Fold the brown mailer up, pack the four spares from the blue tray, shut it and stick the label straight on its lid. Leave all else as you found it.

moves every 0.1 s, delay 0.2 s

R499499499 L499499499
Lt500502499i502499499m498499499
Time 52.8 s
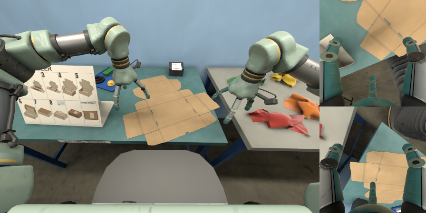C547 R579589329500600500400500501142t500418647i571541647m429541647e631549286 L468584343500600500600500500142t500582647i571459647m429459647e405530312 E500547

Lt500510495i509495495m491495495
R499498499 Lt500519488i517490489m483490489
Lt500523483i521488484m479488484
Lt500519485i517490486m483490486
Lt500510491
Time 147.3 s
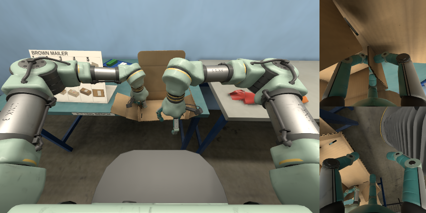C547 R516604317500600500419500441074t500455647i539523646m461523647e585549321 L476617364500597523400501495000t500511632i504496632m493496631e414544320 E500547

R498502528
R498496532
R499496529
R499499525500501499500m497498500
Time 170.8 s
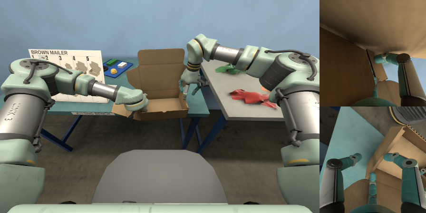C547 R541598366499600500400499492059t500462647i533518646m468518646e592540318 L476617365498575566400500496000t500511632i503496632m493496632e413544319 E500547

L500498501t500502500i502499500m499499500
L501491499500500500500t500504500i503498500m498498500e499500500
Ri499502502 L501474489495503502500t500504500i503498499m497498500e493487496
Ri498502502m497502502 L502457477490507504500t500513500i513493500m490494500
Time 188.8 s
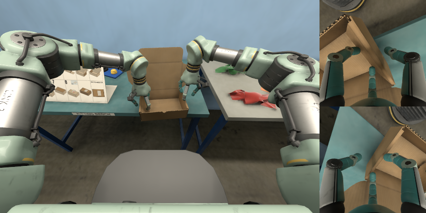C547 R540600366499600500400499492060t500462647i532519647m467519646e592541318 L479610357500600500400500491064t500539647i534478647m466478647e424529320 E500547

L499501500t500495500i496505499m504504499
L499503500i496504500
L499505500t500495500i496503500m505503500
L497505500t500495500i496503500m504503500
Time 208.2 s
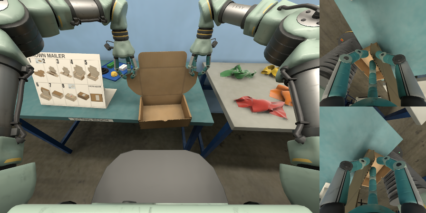C547 R548571373501599490506490401017t500486647i515509647m486508647e579518315 L465571367500600490493510599017t500515647i516491647m486492647e426511313 E500547

R498497485502529498500t500506500i495497500m505497500 L504497485501471503500t500494500i495503500m505503500
R496497483502534497500t500500499i495497499m506496499 L506497484501466503500t500500499i496503500
R495497482502536497500i495497500m506495499 L507497484501464503500t500500499i496502500m505504499
R492497483502538497500i495497500m506494499 L509497484502462503500i495503500m506506499
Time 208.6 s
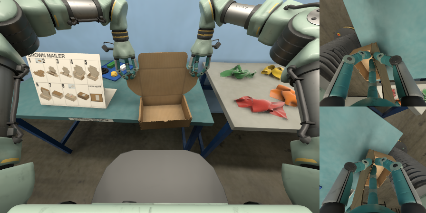C547 R548570370500600491482491402007t500490648i510506647m490508648e584518313 L466571364500600491470509595007t500510648i510494647m490492648e424510311 E500547

R491498484502538497500t500504498i499500499m502496498 L511497485502461503500t500498499i495503500
R489498484501539498500t500515493i487493491m513490490 L512497486502461503500t500492496i494504496m506506495
R488498485501539498500t500525486i476487480m523484479 L514497487501461503500t500482490i481510486m517513485e505496499
R486497486501539498500t500530481i470484473m529480472 L515498489501461502500t500472483i471515474m526518474e508495500
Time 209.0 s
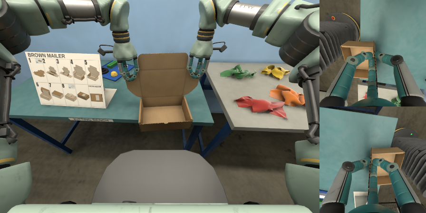C547 R546570365501600493445495417004t500486648i508503647m495506648e588518312 L468570360500600493434505575004t500515648i508497648m495495648e422509310 E500547

R484497488502539498500m527481473 L517498490501461502500t500471482i469513473m526518474e510496501
R482497489502539498500m525482475 L519498492502461502500m525517476
R481498491502539499500m526483475 L519498493502461502500i470512474
R480498492502538499500 L520498495502462501500
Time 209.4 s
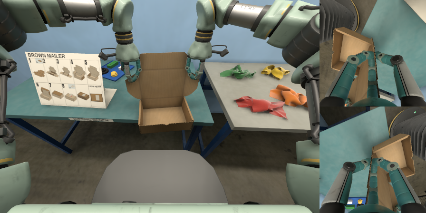C547 R542570362501600495416498446000t500489647i507500645m498503645e588518312 L472570357500600495409502542000t500512647i507501645m499497644e423507309 E500547

R480499494502538499500 L520498497502462501500
R480498496502538499500i471486475 L520498499502461501500t500473482
R481499498501538499500m527483474 L519498501501461501500
R481499500501536500500 L518499503501463500500
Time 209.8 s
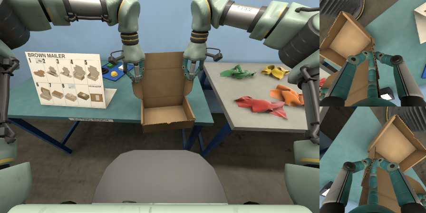C547 R537570360500600497401500486000t500488647i506501645m497503645e587519313 L478570356500600497400500502000t500512647i507501645m498497644e426506310 E500547

R483499501501533500500 L516499504501467500500
R487499500501523500500 L511499503501476500500m525516476
R492499499501513500500
hold
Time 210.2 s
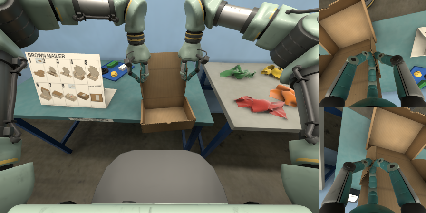C547 R532570360500600498403501524000t500489647i505502645m496502645e583521315 L483570357500600499407499464000t500512647i507500645m498497645e430506311 E500547

hold
hold
hold
R497498501503499501500 L502498501503501500500
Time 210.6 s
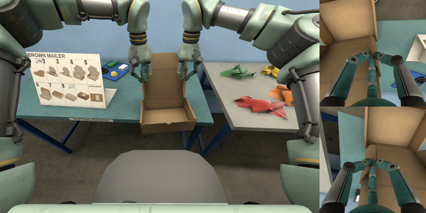C547 R531570361500600499405501532000t500489647i505502645m496502645e583521315 L484570357499600499410499456000t500512647i507500645m498497645e431506311 E500547

R497497505506499501500 L501497505506501500500
R497496512508499501500 L501496512508501500500
R496496520509499501500 L500496520509500500500m526515476
R496497528508499501500 L499497529507500500500
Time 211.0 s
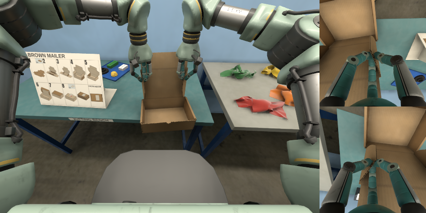C547 R531569362500600503405499532000t500489647i505502645m495502645e584521315 L484569359499600504410501456000t500512647i507500645m498497645e430506310 E500547

R495498533506499501500 L498498534505501500500
R495500533 L498500534503501500500
R496501529 L499501529
R497501520 L500502520
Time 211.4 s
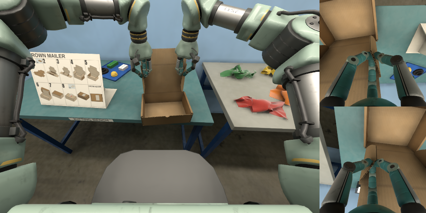C547 R530569372499600509405496532000t500489647i505502645m495502645e579522317 L483569369499599510410503456000t500511647i507500645m498497645e434507312 E500547

R497501512 L501501512
hold
hold
R498499499
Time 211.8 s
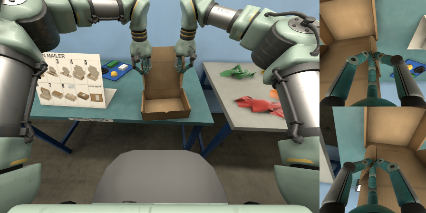C547 R530570377499599510405496532000t500489647i505502645m495502645e575522318 L483570374499599511410504456000t500511647i507500645m498497645e437509314 E500547

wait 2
R499498497501494500500t500515492i485491489m516491489 L499499497500504500500t500486493i484507489m514508490
R502498496500489499500t500499500i499500500m501500500 L497498494499508500500t500500501i499500500m501500500
R506498494498481498500t500499500i501501500m499501500 L495498492497516501500t500502500i501499500m499499500
R511498494495475498500t500498500i503501500m498501500 L493498491495524501500t500502500i502499500m498499500
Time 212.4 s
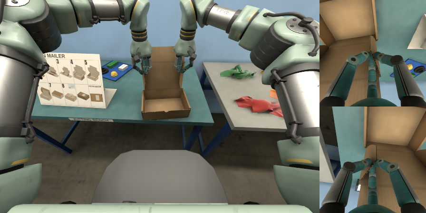C547 R530570378499599511405496530000t500488647i505503645m495502646e575522318 L482570374499599511410504457000t500512647i507500646m498496645e437509314 E500547

R516498494493471498500t500498499i503501499m498502499 L491499492493529501500t500502498i502498499m497499499
R518499495493469498500t500494499i508504500m493505499 L490499493492531501500t500506499i507494500m490495500
R517499496493470498500t500484498i515509501m485510500 L490500494492530501500t500516498i514489500m479490500
R515495496494472499500t500480498i517510501m483510501 L492497494493528500500t500520498i515488501m474488500
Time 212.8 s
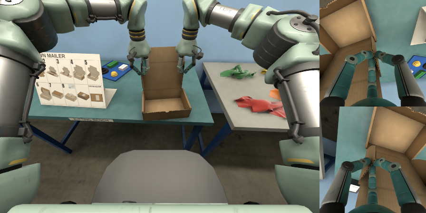C547 R533570376499600505400499505007t500484647i508504645m492504646e576521317 L480569372500600506402501480007t500516647i510499646m495494645e435510314 E500547

R509476495497477499500i513508501m487508501 L496483491495520500500t500518498m475489499
R503456494500480500500t500497500 L501469488t500505500m485493500
R496446494504478500500t500504501 L511466479500506500500t500498501i503497500m499500501
R491447495506473500500 L521475470t500493502m502500502
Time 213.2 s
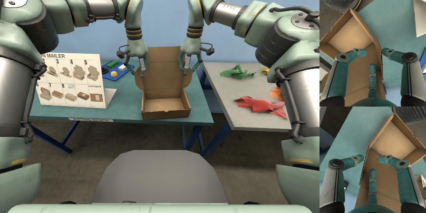C547 R537567375500600500403500476045t500464645i524513646m476514646e575517315 L478568370500600499400500508051t500537645i524487646m469483645e436508313 E500547

R489456498507468499500 L529493465500503500500t500497501m507504501
R488465502508466498500 L532510466500503500500t500496500m503501500
R487472504509465497500 L532526471500503500500t500498500m504502500
R487476506509465497500 L530536477500503500500t500491498i490506497m509505498
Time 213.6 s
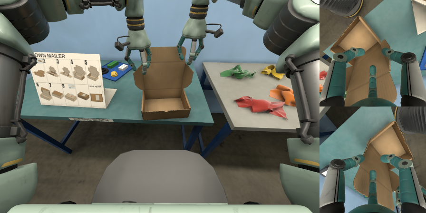C547 R535551375499600505414502449044t500469646i526515646m474515647e571508313 L484561362500600499401500512048t500532647i526485646m471483646e436504311 E500547

R486479506509465496500 L525544486500503500500t500484494i480512491m519511492
R486482508509466496500 L521548493500503500500t500501500i501499500m500500501
R486485510509466495500 L516551498500503500500i508495503
R486487512509466494500 L513553501i512493505
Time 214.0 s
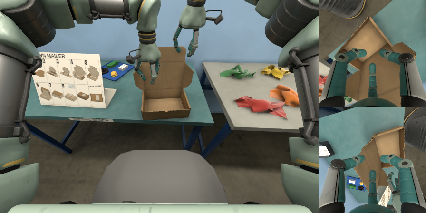C547 R531544377499599514439511422044t500469646i526515646m474515647e567505311 L493572356499600499401500515022t500520643i514492642m483490643e438509314 E500547

R485489514509466493500 L510554501501502499500
R485490515510466492500 L507555501
R485492517510466492500 L504554500
R486494517509468492500 L501552499
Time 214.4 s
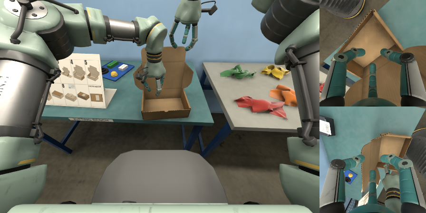C547 R527540382498597523472522407044t500469646i526515646m474515647e563504311 L498589356500600499402500518043t500530646i525485647m474485647e440518318 E500547

R490496512507477494500 L500538498
R494498506
hold
R499499499501498499500
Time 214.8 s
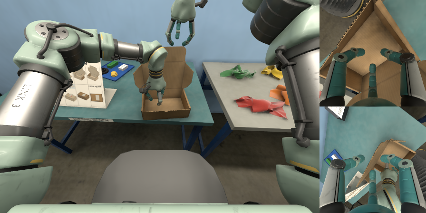C547 R523539387497595531504531405044t500469646i526515646m474515647e559505311 L498604356500600500402500518044t500530646i526485647m474485647e440527321 E500547

hold
hold
hold
L500499499
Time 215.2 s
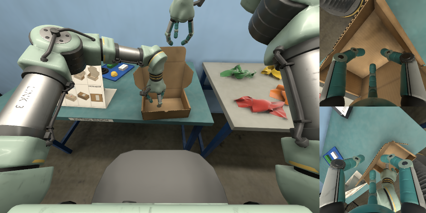C547 R522538388498595532507532406044t500469646i526515646m474515647e559505311 L498605356500600500402500518044t500530646i526485647m474485647e440527321 E500547

hold
R502504498 L501507499
R503513498 L503520498
R504522498 L504531498
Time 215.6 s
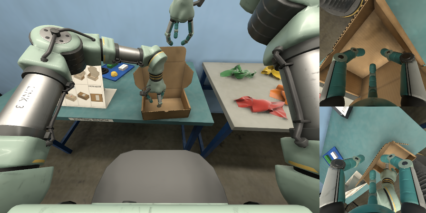C547 R522539388498595532507532406044t500469646i526515646m474515647e559505311 L498606356500600500402500518044t500530646i526485647m474485647e440527322 E500547

R504526498 L503534499
R502524498 L502530499
R501520498 L500523499
R499515497 L500516498500501500500
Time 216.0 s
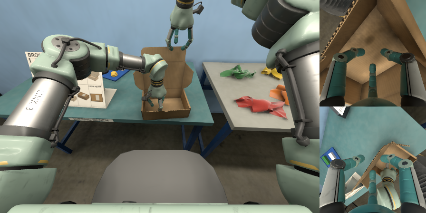C547 R523546388498595532507532406044t500469646i526515646m474515647e564508313 L499616356500600500402500518044t500530646i526485647m474485647e441533323 E500547

L499511498
L499508498
hold
hold
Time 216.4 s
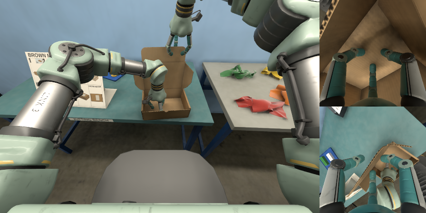C547 R523550388498595532507532406044t500469646i526515646m474515647e566510314 L500619357500600500402500519044t500530646i526485646m474486646e441536324 E500547

R500500500 Li501499501
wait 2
Lt500501501m499499501
hold
R500499500
Li502499501m499498501
hold
R500500500
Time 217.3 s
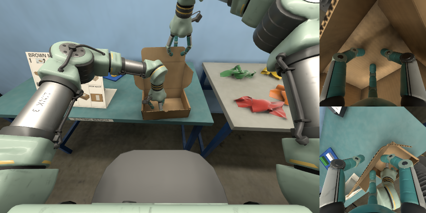C547 R523550388498595532507532406044t500469646i526515646m474515647e566510314 L500619357500600500402500519044t500530646i526485646m474485646e442536324 E500547

Li502499502
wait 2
Rt500505500i496498500m504498500
hold
Rt500505500i496498500m504498500 Lt500502501
Rt500505500i496498500m504498500
Rt500505500i496498500m504498500 Li503499501
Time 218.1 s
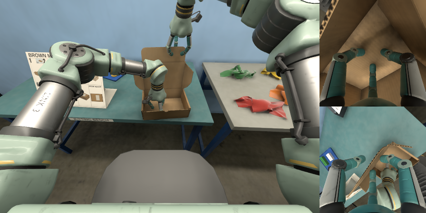C547 R523550388498595532507532406037t500474646i523513646m477513647e566510314 L500619357500600500402500519043t500530646i526485646m474485646e442536324 E500547

Rt500505500i496498500m504498500
Rt500505500i496498500m504497500 Li503498502m499497502
Rt500505500i496498500m504497500
Rt500505500i496498500m504497500
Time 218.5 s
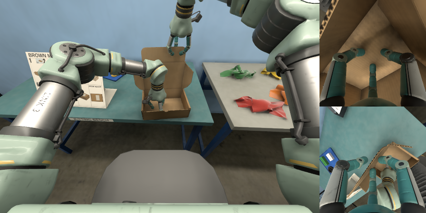C547 R523550388498595532507532406027t500479646i519511646m481511647e566510314 L500619357500600500402500519044t500530646i526485646m474485646e442536324 E500547

Rt500505500i496498500m505498500 Lt500502501m498497501
Rt500505500i496497500m505498500
Rt500505500i496497500m505497500 Li504498502
Rt500505500i496497500m505497500
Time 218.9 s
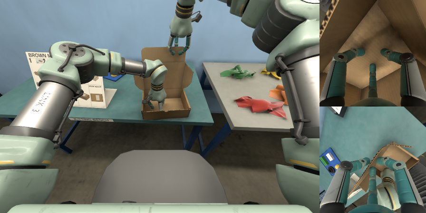C547 R523550388498595532507532406016t500486647i515509647m486508647e566510314 L500619357501600500402500519043t500530647i526485647m474485647e441536324 E500547

Rt500500499i495497500m505497500 Lt500503501
Rt500499499i495497499m506496499
Ri494496499m506495499
Ri494496499m506496499
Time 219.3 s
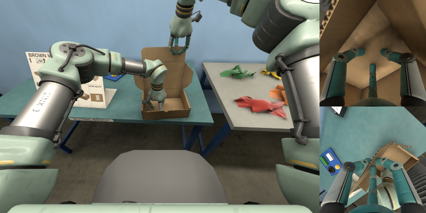C547 R523550388498595532507532406010t500487647i511507648m490507648e566510314 L500619357500600500402500519043t500530647i526485647m474485647e442536324 E500547

Lm497496501
Rt500506497i494496496m507495495
Rt500516492i482489486m519488485
R500499496501500500500t500525485i472484475m529482473
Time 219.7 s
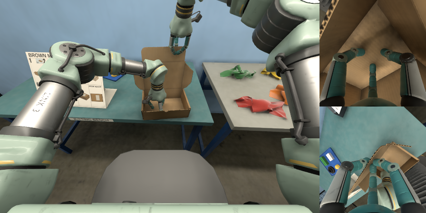C547 R523550388498595532507532406005t500485647i507505648m494505648e566510314 L500619357500600500402500519044t500530647i526485647m474485646e442536324 E500547

R501498489503500500500t500527483i471483473m531481471e516502498 Li505497501
R501499485505500501500
R501500487507500501500 Lt500504501
R501502493508500501500
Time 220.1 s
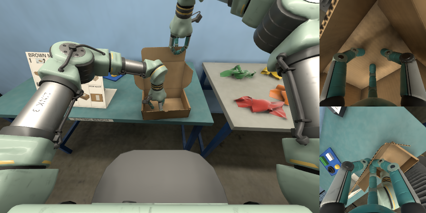C547 R523550387498594533507533406000t500488646i505504646m495504646e569510314 L500619357500600500402500519044t500530647i526485646m474485646e442536324 E500547

R500504499509500501500 Li505498502
R500507504510500501500 Lm497497502
R500510506511500501500
R499514510512500501500
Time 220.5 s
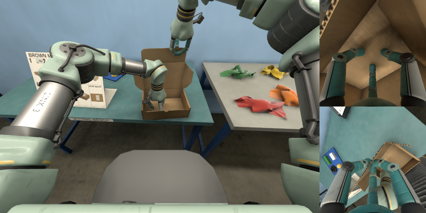C547 R523550385497591541507541409000t500488646i505504645m495504646e576511313 L499619357500600500402500519044t500530646i526485646m474484646e442536325 E500547

R499518513514500501500 Lm497497502
R499523517516500501500
R499528518517500501500 Lt500504501
R499531518518500501500 Li506497503
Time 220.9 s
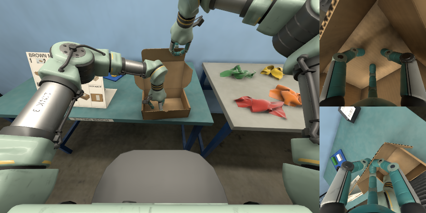C547 R523552388496585553506553415000t500488646i505503645m496503646e580514314 L500619357500600501402500519044t500530646i526485646m474485647e442536325 E500547

R499533517518500501500t500524485
R499534517519500502500t500523486 Lm497497502
R499536516519500502500
R499537516518500502500
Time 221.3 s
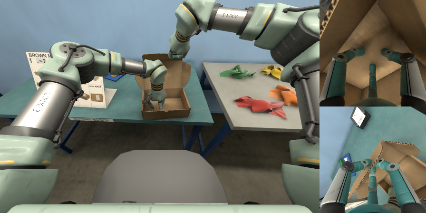C547 R523560394495573568506569427000t500489645i505502645m496502646e585522316 L500619357501600500402501519044t500531647i526485647m474485647e442536325 E500547

R499537514517500501500
R499535513516500501500
R499532510514500501500e500528507 Li506496502m496497501
R499526507511500501500e498518505
